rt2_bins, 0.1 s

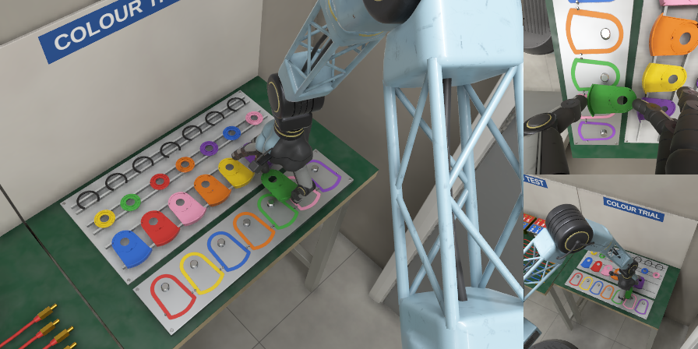R 641 -270 51, 2 0 -100, 99 13 2, 78, tips 0 -53 176, 30 112 166, 0 48 177, -30 112 166. Camera 186 172 951, 44 -38 -81, -58 -81 6

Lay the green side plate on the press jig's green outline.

0 120 135 125 128 128 128 150 128 128 128 128 128 128 128 128 128 128 128 128
